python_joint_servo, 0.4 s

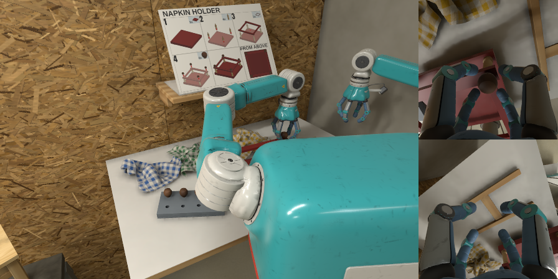R joints 90 58 -64 85 98 -102 -77, 519 -256 173, 0 0 -100, -58 82 0, 51, tips 0 -32 123, 32 0 123, 0 32 123, -32 0 123. L joints 99 22 -71 70 -84 95 22, 495 2 123, -1 1 -100, 69 -72 -1, 43, tips 0 29 122, 28 0 123, 0 -28 123, -28 0 123. Torso joints 375. Base. Camera -369 307 603, 87 -2 -49, -4 -100 -4
right.servo_j([1.579, 1.005, -1.118, 1.491, 1.711, -1.775, -1.339])
right.gripper.move(0.051)
right.move_thumb(0.000, -0.032, 0.123)
right.move_index(0.032, 0.000, 0.123)
right.move_middle(0.000, 0.032, 0.123)
right.move_ring(-0.032, 0.000, 0.123)
left.servo_j([1.726, 0.383, -1.239, 1.221, -1.467, 1.656, 0.391])
left.gripper.move(0.043)
left.move_thumb(0.000, 0.029, 0.122)
left.move_index(0.028, 0.000, 0.123)
left.move_middle(0.000, -0.028, 0.123)
left.move_ring(-0.028, 0.000, 0.123)
torso.move(0.375)
base.move(0.000, 0.000, 0.000)

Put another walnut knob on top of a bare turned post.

right.gripper.move(0.050)
right.move_index(0.033, 0.000, 0.123)
left.servo_j([1.734, 0.384, -1.235, 1.215, -1.462, 1.664, 0.387])
left.gripper.move(0.046)
left.move_thumb(0.000, 0.030, 0.123)
left.move_index(0.030, 0.000, 0.123)
left.move_middle(0.000, -0.030, 0.123)
left.move_ring(-0.030, 0.000, 0.123)
